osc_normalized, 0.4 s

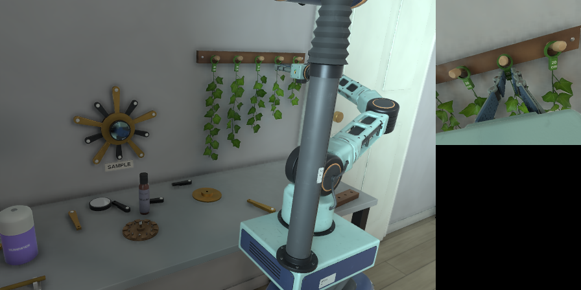R 708 -441 498, 100 0 0, 0 -100 1, 16. Base. Camera -498 604 635, 81 -49 -32, -50 -86 5

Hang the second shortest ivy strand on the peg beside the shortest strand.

[0.001, 0.000, -0.002, 0.000, 0.000, 0.000, 0.41, 0.000, 0.000, 0.000]
